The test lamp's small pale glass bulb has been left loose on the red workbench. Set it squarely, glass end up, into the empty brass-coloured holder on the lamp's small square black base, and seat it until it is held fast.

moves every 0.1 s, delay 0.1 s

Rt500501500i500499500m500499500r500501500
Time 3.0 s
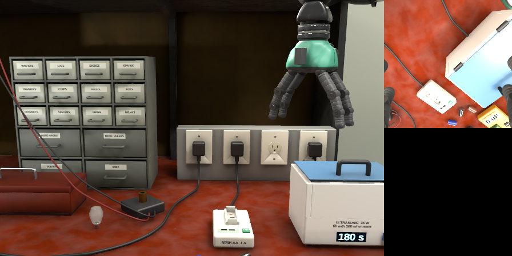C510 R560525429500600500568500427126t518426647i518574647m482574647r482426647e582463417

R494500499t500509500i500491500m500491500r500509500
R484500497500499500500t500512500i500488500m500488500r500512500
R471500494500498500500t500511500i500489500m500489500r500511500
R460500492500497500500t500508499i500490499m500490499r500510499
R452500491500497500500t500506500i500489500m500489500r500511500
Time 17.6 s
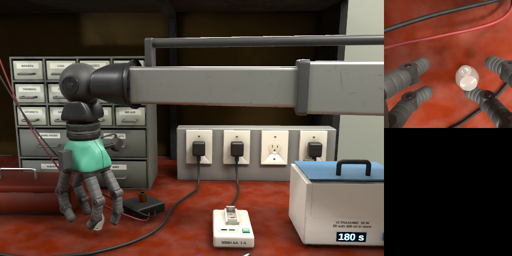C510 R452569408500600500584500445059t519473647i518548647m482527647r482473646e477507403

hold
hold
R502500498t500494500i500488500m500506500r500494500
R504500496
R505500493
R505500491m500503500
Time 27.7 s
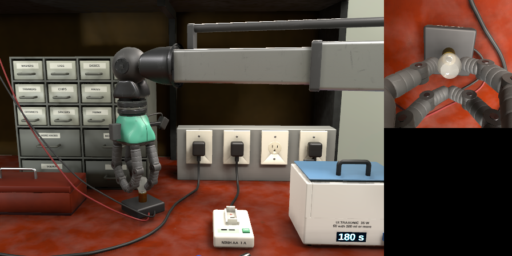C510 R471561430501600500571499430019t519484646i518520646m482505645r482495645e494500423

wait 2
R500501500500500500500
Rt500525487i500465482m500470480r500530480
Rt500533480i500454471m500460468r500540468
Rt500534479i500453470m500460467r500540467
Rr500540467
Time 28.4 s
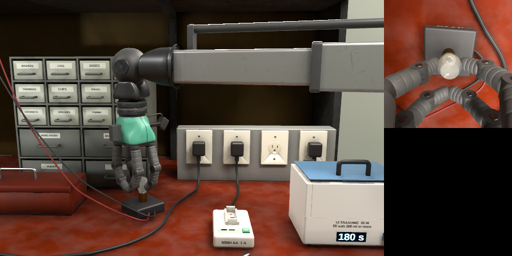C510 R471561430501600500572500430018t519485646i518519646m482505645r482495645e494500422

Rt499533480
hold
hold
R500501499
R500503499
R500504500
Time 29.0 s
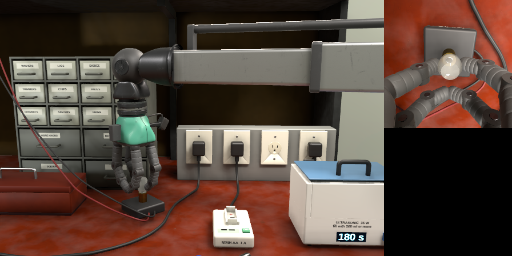C510 R471562430501600500572500430018t518485646i518519646m482505645r482496645e494500422

R499504499
R500504499
hold
hold
hold
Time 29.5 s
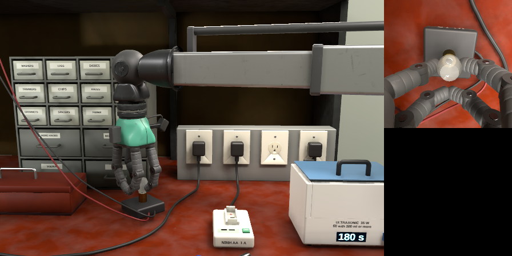C510 R471562430501600501572500430018t518485645i518519645m482505645r482496645e493501422

R500501499
R500498500
R500496500
hold
hold
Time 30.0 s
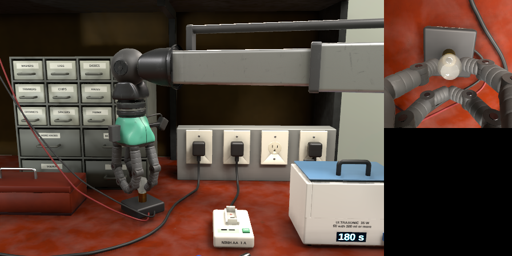C510 R471561430501600500572499430018t518485645i518519646m482505645r482496645e494500422

hold
hold
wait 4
R500501500
R500502500
hold
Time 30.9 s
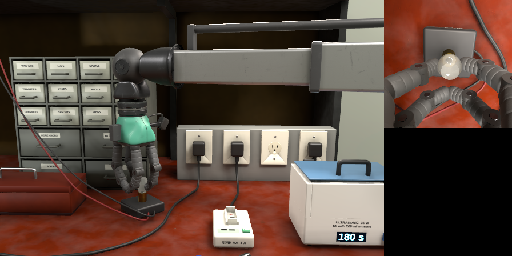C510 R471562430501600500571499430018t518485645i518519646m482505645r482496645e494500422

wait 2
Rt500519492i500471487m500475485r500525485
Rt500502499i500497499m500497499r500503499
Rt500499500i500501500m500501500r500499500
Rt500498500i500502500m500502500r500498500
Rt500497499i500503500m500503499r500497499
Rt500493500i500506500m500510500r500490500
Rt500490501i500509501m500517501r500483501
Rt501493501i500506500
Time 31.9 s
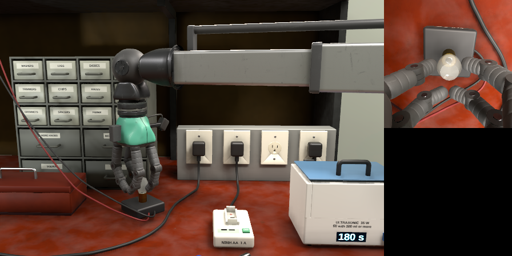C510 R471562430501600500572499430028t518480645i518523646m482510645r482490645e494500422

Rt501498501i500501500m500510501r500490501
Ri500497500
Rt500501500m500502500r500498500
hold
Rm500501500r500499500
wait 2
R500498499
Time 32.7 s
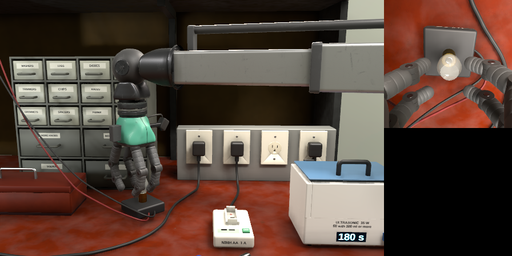C510 R471562430501600500571499430036t518474647i518526646m482526647r482475646e494500422

R500493499e499493499
R500486500e499486500
R500478501e499481500
R500473500e499478500
R500471500e499478500
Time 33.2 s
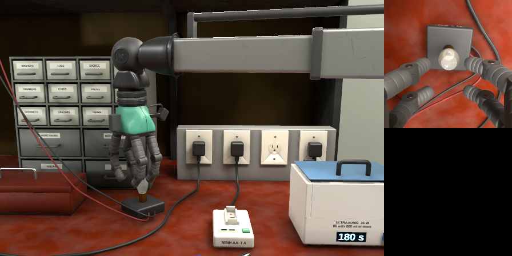C510 R471555430501600500571499430036t518474647i518526646m482526647r482475646e494495422

R500472500e499478500
R500472500e499478500
R500472500e500478500
R500472500e499478500
R500476500e500478500
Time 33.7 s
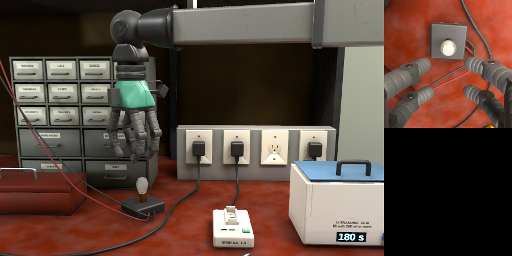C510 R471542430501600500572499430036t518474647i518526646m482526647r482475646e494482422

R500483500e500483500
hold
hold
hold
R500500500
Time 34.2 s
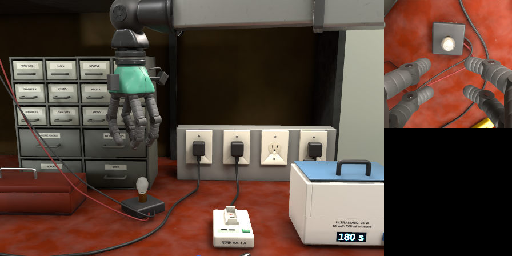C510 R471537430501600500571499430036t518474647i518526646m482526647r482475646e494475422

hold
hold
hold
hold
hold
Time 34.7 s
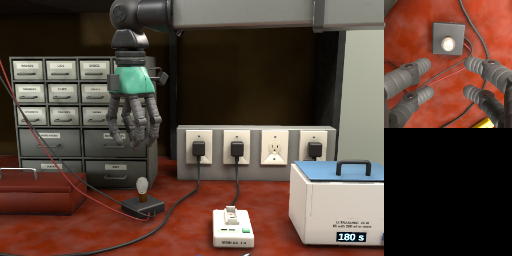C510 R471537430501600500571499430036t518474647i518526646m482526647r482475646e494475422

hold
hold
hold
hold
hold
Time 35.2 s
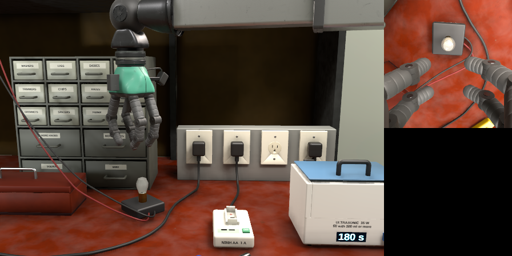C510 R471537430501600500571499430036t518474647i518526646m482526647r482475646e494475422

done
